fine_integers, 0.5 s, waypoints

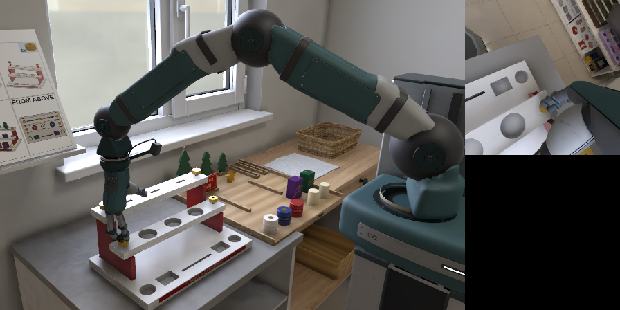R 285 -543 963, -56 -22 -80, 75 29 -60, 96, tips 15 -12 123, 24 104 125, 6 104 125. Base. Camera 763 197 1439, -70 -63 -35, -68 73 3
28495,-54295,96251,-15173,-22159,7467,9600,1483,-1185,12304,2422,10381,12499,641,10364,12503,0,0,0

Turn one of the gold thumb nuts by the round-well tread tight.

29354,-49812,95507,-23446,-9512,3187,9600,1477,-1216,12351,2323,10807,12307,652,11021,12504,18,0,-2
